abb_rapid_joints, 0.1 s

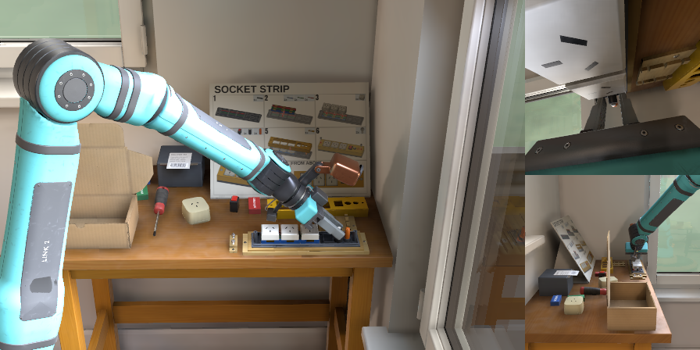R joints 11 10 120 -72 28 98, 761 -235 43, 48 -55 -68, 76 66 0, 24. Base. Camera -410 -989 918, 68 57 -47, 64 -77 0
MoveAbsJ [10.7,10.3,119.7,-71.8,28.4,97.9], vmax, fine, tool0;
g_MoveTo 23.5;
Set_base [0.0,0.0,0.0];

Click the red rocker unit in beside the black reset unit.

MoveAbsJ [10.4,9.0,118.6,-67.7,29.5,93.4], vmax, fine, tool0;
Set_base [0.0,0.1,0.0];
